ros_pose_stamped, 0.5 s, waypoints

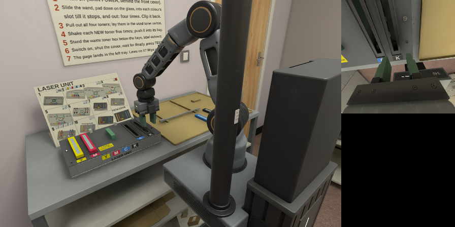R 392 126 114, 0 1 -100, 1 -100 -1, 38. Base. Camera -308 491 495, 75 -52 -40, -59 -81 -4
pose: {position: {x: 0.3915, y: 0.1263, z: 0.1140}, orientation: {x: -1.000, y: -0.003, z: -0.001, w: 0.003}}
gripper: {position: 0.0380}
base: {forward: 0.0000, left: 0.0000, turn_left: 0.000}

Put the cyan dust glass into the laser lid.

pose: {position: {x: 0.3656, y: -0.0709, z: 0.1136}, orientation: {x: -1.000, y: -0.003, z: -0.001, w: 0.000}}
